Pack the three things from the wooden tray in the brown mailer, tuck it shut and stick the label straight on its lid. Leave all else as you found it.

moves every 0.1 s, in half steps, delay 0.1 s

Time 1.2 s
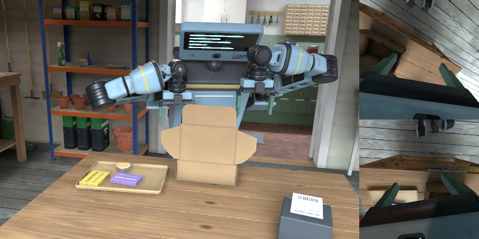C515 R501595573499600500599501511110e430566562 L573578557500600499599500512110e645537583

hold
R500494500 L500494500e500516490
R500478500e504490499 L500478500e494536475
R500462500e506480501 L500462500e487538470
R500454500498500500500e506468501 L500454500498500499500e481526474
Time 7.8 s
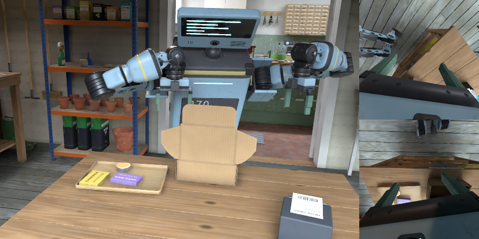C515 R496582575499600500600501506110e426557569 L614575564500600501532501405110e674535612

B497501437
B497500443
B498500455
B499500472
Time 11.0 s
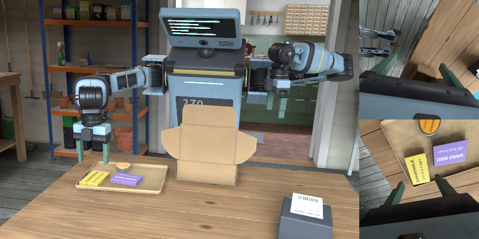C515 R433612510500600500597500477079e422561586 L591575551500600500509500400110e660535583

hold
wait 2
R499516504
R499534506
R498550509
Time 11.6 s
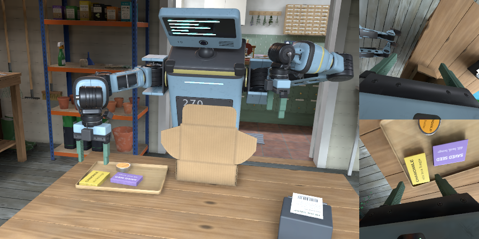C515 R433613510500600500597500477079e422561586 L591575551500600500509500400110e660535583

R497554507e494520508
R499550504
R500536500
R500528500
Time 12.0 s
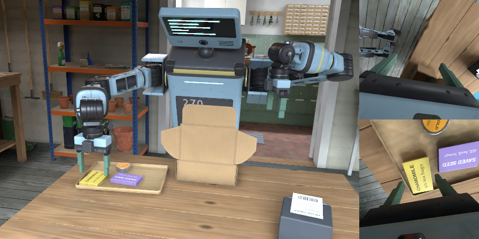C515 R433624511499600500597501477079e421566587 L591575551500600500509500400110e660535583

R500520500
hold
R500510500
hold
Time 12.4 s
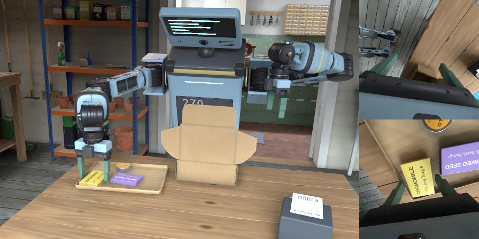C515 R433628511499600500597501477079e422567587 L591575551500600500509500400110e660535583

hold
R500502500
R500492500
R500476502
R500466502
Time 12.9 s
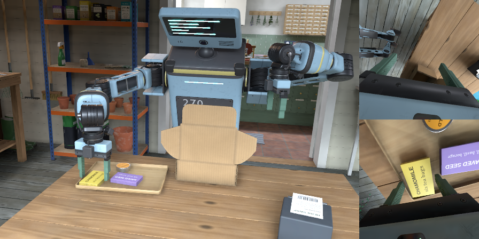C515 R433627511499600500597501477079e422567587 L591575551500600501509501400110e660535583

R500490502
R500522500
R500534500
R500524498
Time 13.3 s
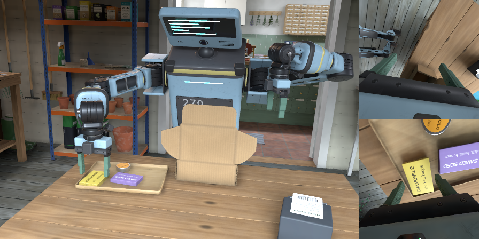C515 R433626512499600500597501477079e421567588 L591575551500600500509500400110e660535583

R500512500
hold
R500510500500498498500
hold
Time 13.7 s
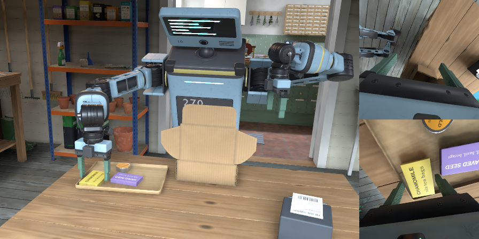C515 R433628512499600500597501477079e421568587 L591575551500600500509500400110e660535583

hold
R500504500
R500500500
R506498507
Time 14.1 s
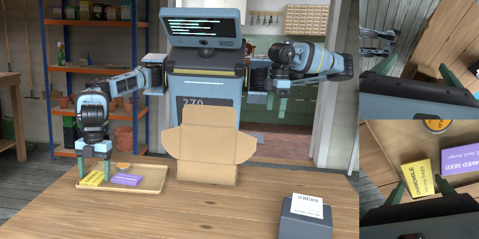C515 R433628512499600500598501478079e421568587 L591575551500600501509501400110e660535583

R509498512
R507500511
hold
R500500500
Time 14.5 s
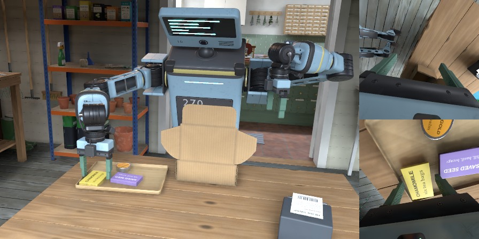C515 R434627514500600500598500478079e419568589 L591575551500600500509500400110e660535583

hold
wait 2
R504500499500500500491
R508500498
R506502499
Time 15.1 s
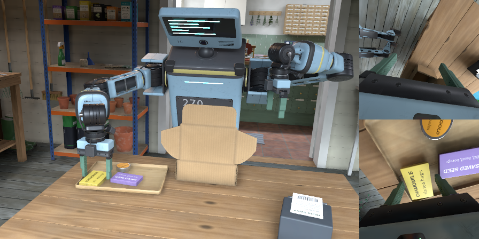C515 R434627513500600500598500478071e419568589 L591575551500600500509500400110e660535583

R502506500
R500508500
R500506500e501496496
hold
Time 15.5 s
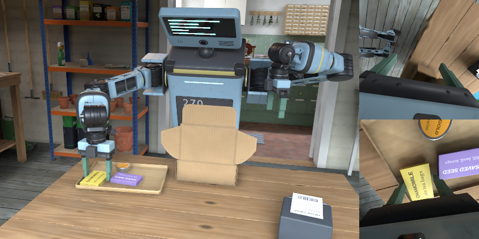C515 R435629513500600500598500478070e420569589 L591575551500600500509500400110e660535583

hold
R500502500
hold
hold
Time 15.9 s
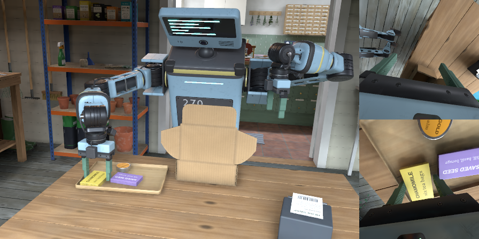C515 R435629513500600500598500478070e420568589 L591575551500600500509500400110e660535583

hold
R502500500500500500497
hold
R500500500
R500500500500500500497
hold
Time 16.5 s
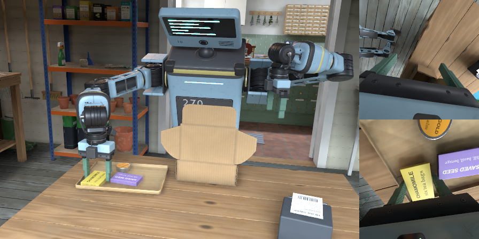C515 R435629513500600500598500478067e420568588 L591575551500600500509500400110e660535583

R500500500500500500497
hold
hold
R505486505
R513462511
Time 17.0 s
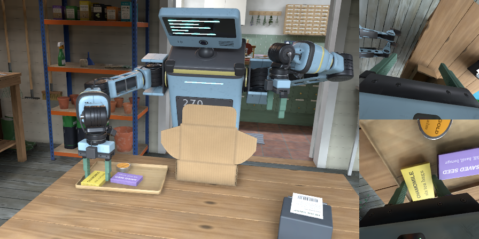C515 R435629513500600500598500478063e420568588 L591575551500600501509500400110e660535583

R532446523
R555444542502500500500
R575452554
R584464560e486484511
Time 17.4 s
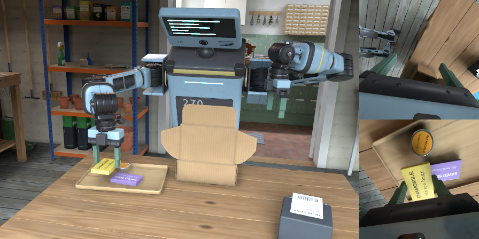C515 R444618520500600500598500478063e417565591 L591575551500600501509501400110e660535583

R590474561500498500500e495488503
R592480560502498500500e505494495
R594484558e512496489
R597482553501498498500
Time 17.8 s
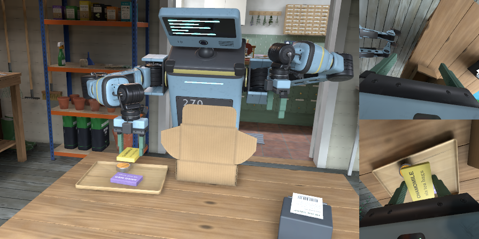C515 R464612532499600500598501479063e415562592 L591575551500600501509501400110e660535583

R599482544
R602482533502498500500
R607482518500496500500
R610484503e575488451
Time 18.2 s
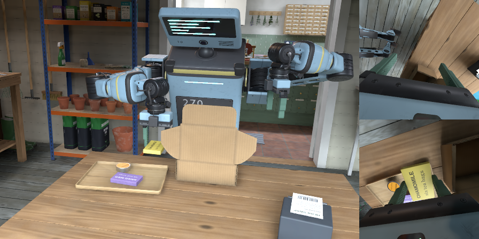C515 R486608540500600500598500480063e422562586 L591575551500600501509500400110e660535583

R609488491502498500500e584486454
R607494483502498500500
R606496477
R607500475500498500500
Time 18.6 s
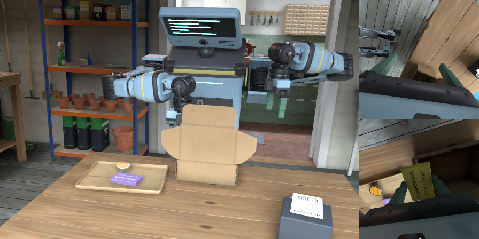C515 R509606537500600501598501482063e440559576 L591575551500600500509500400110e660535583

R597500477
R576502482498498499500
R549500488
R523500494e522494497
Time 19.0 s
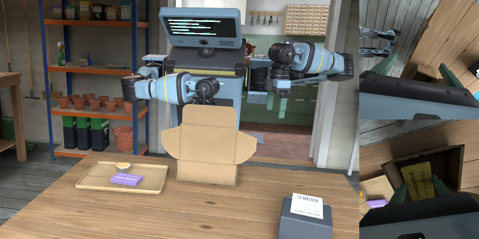C515 R528606533500600500599500483063e460559570 L591575551500600501509501400110e660535583

R507500496e508492498
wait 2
R500500500
hold
R500510498
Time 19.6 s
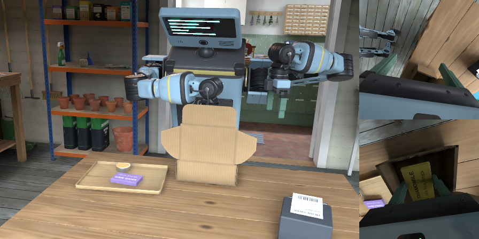C515 R530606532500600500599500483063e463558570 L591575551500600500509500400110e660535583

R501528494
R500548492
R501564496
R501564498
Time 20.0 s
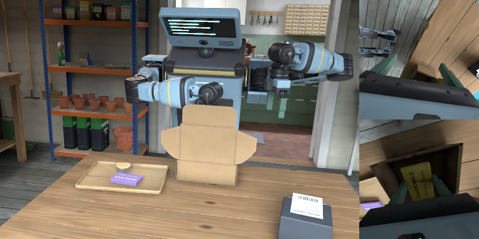C515 R530612531500600500599500483063e464561570 L591575551500600500509500400110e660535583

R500552500
R500538500
R500534500
R500528500
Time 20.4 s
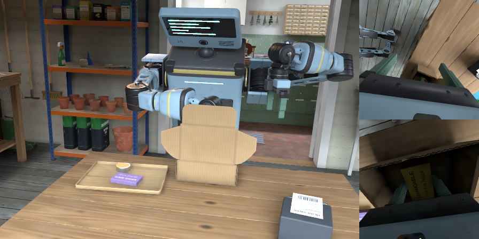C515 R530623531500600500599500484063e464568571 L591575551500600500509500400110e660535583

R500522500e502504500
R500514500
R500506500
hold
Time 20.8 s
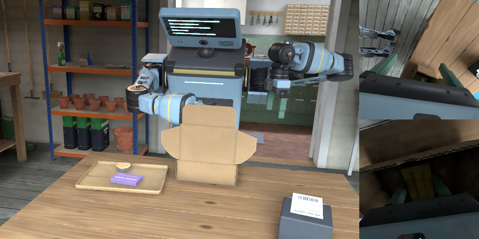C515 R530628531500600500599500483063e464570571 L591575551500600501509501400110e660535583

hold
hold
R500500500500502500540
R500500500500502500540
R500500500500500500540
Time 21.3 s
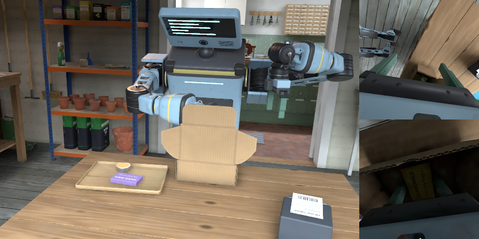C515 R530629531500600500599500483075e464570571 L591575551500600500509500400110e660535583

R500500500500500500527
hold
hold
R498486500
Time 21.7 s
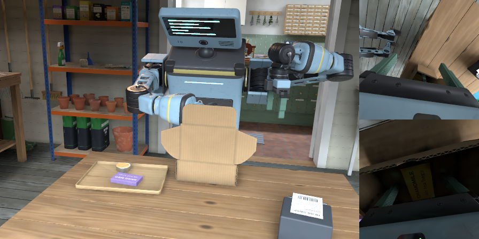C515 R530629531500600500598500483109e464570571 L591575551500600500509500400110e660535583

R498460500
R492432502
R482412504
R465412510
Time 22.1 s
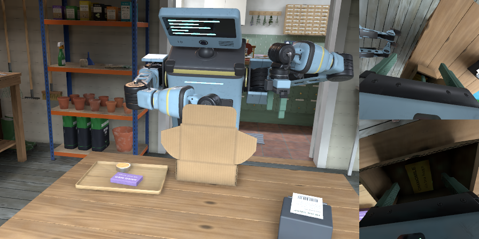C515 R529618531500600500598500483109e463566570 L591575551500600501509501400110e660535583

R440424516500502502500e442458508
R419446521502504501500e422470516
R407472522502504500500e413486523
R401494523500504500500
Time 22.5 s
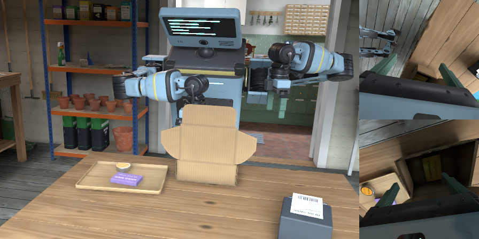C515 R515603535500600500598500481109e451558572 L591575551500600500509500400110e660535583

R398508520500504500500
R398516514500504500500
R399522507502504500500
R401524497
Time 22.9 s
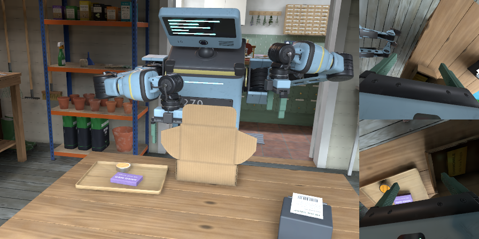C515 R493606539500600499598500478109e431560580 L591575551500600500509500400110e660535583

R401526482500504502500e444506540
R409526462e462502530
R418522441500504500500e484502512
R433516425500504500500
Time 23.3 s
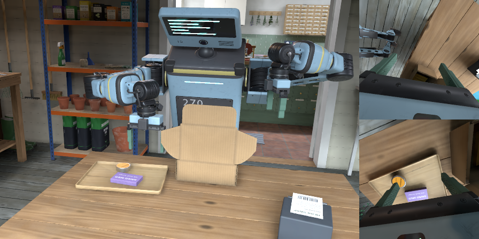C515 R472611534500600500597500476109e419562588 L591575551500600500509500400110e660535583

R444510412
R461506415498502500500
R475504430
R485500452499502502500
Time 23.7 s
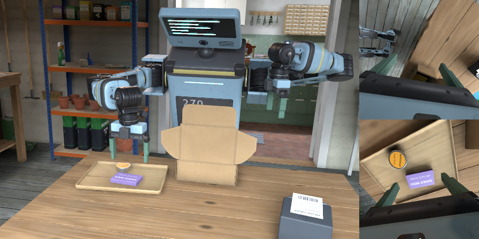C515 R461614517500600501596500474109e423562585 L591575551500600500509500400110e660535583

R494498473
hold
R501500498
hold
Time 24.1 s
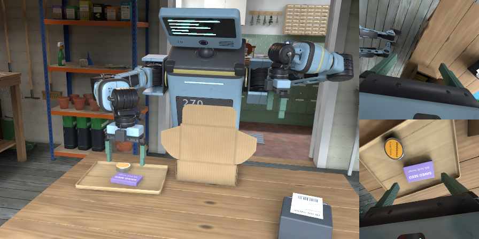C515 R459613512499600501596501473109e428562582 L591575551500600500509500400110e660535583

hold
R500522500
R500544500
R500558500e502524501
R500556500e502520501
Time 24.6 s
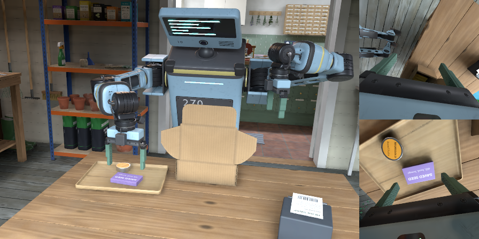C515 R459618512499600500596501473109e428564582 L591575551500600500509500400110e660535583

R500544500
R500530500
R502514500
R500506500
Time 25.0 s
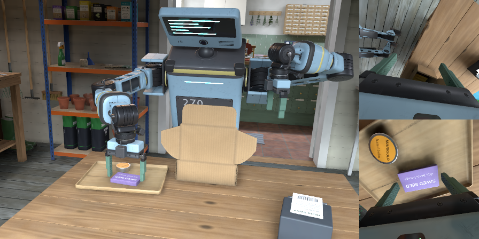C515 R459628512499600500596501473109e429568582 L591575551500600501509501400110e660535583

R500502500
hold
hold
R500500500500500498497
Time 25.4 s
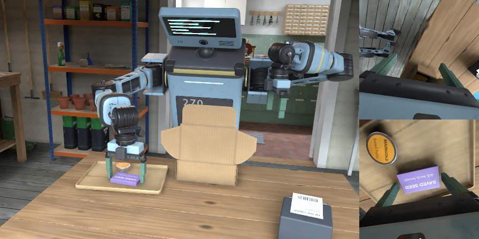C515 R459629512499600500596501473109e429569582 L591575551500600501509500400110e660535583

hold
R500500500500500500497
hold
R500500500500500500497
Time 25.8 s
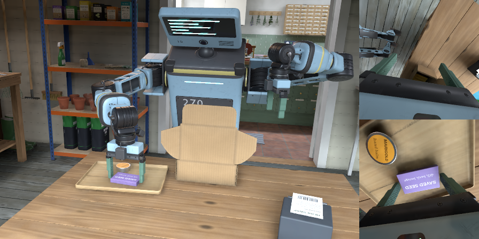C515 R459629512500600500596500473103e429569583 L591575551500600500509500400110e660535583

hold
R500500500500500500497
hold
R500500500500500500497
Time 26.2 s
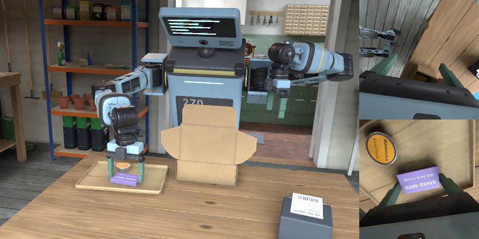C515 R459629512500600500596500473097e429569583 L591575551500600500509500400110e660535583

hold
R500500500500500500497
hold
R500496502
R500474508500500500497
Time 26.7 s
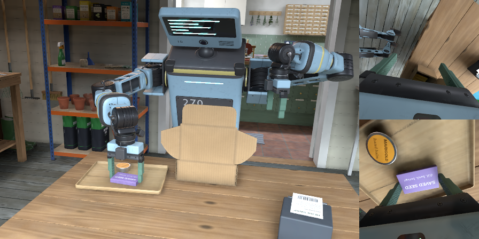C515 R459629512500600500596500473093e429569583 L591575551500600500509500400110e660535583

R502448518
R506436544
R512436569502498500500e450470532
R528446584502496500500
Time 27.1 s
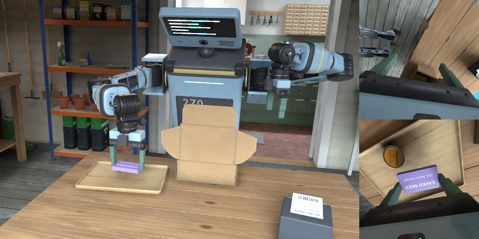C515 R460618519500600500596500473093e424565585 L591575551500600501509501400110e660535583

R546460584502496500500
R570472570502496500500
R588476551502496500500
R600482532
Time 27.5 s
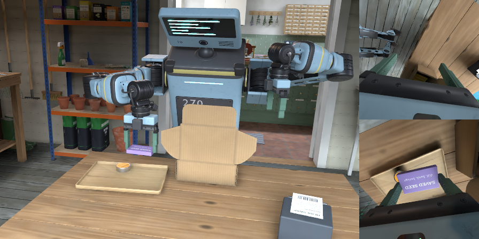C515 R472609534500600500597500476093e418562589 L591575551500600500509500400110e660535583

R605486516500498500500e560488457
R608488505500496500500e571486454
R608490497e582490454
R607494491502498500500
